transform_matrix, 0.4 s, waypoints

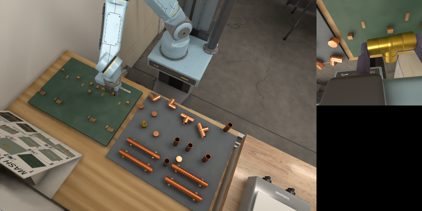R 510 -91 102, 0 0 -100, 3 -100 0, 63. Base. Camera 873 254 883, -45 -17 -88, -46 89 7
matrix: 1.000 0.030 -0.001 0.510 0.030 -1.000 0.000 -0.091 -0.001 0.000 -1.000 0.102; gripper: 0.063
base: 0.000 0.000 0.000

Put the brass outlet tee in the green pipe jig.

matrix: 1.000 0.017 0.007 0.511 0.017 -1.000 -0.003 -0.187 0.007 0.003 -1.000 0.074; gripper: 0.054
